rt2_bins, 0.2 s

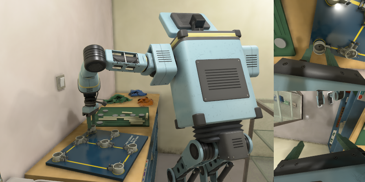R 318 -181 1006, 0 0 -100, 0 100 0, 110. L 223 607 787, -1 1 -100, -86 51 1, 42. Base. Camera -909 604 1249, 95 -23 -23, -24 -97 -2

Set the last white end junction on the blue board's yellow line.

0 128 128 128 128 128 128 0 128 128 122 128 128 128 184 128 128 128
